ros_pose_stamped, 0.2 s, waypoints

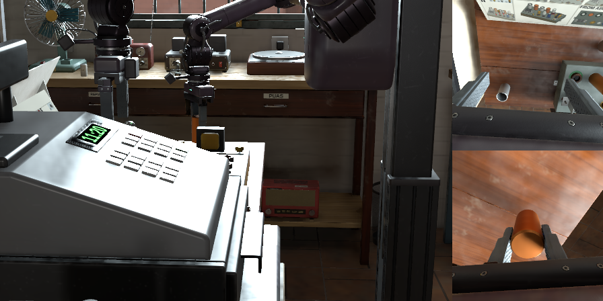R 432 -419 77, 0 1 -100, 50 -86 -1, 40. L 508 348 264, 0 0 -100, -2 -100 0, 110. Base. Camera 205 1701 561, 7 -96 -26, -100 -7 0
right_pose: {position: {x: 0.4318, y: -0.4188, z: 0.0768}, orientation: {x: -0.965, y: -0.261, z: 0.001, w: 0.004}}
right_gripper: {position: 0.0397}
left_pose: {position: {x: 0.5082, y: 0.3478, z: 0.2640}, orientation: {x: -1.000, y: 0.009, z: 0.000, w: 0.001}}
left_gripper: {position: 0.1100}
base: {forward: 0.0000, left: 0.0000, turn_left: 0.000}

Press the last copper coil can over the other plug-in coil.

right_pose: {position: {x: 0.4331, y: -0.4052, z: 0.1200}, orientation: {x: -0.955, y: -0.296, z: 0.000, w: 0.005}}
right_gripper: {position: 0.0265}
left_pose: {position: {x: 0.5080, y: 0.3479, z: 0.2641}, orientation: {x: -1.000, y: 0.009, z: 0.000, w: 0.001}}
